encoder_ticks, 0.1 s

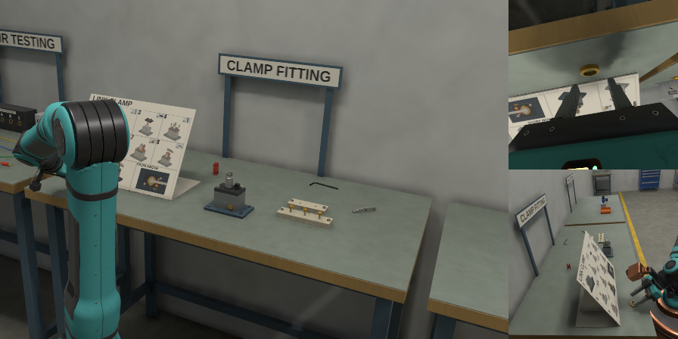R joints -60 -15 129 -55 49 87, 435 365 899, 75 5 -66, -7 100 0, 52. Camera -683 -714 1482, 87 36 -34, 40 -91 5
1370,1875,3512,1427,2611,3034,52

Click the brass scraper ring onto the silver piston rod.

1371,1875,3515,1426,2605,3031,52
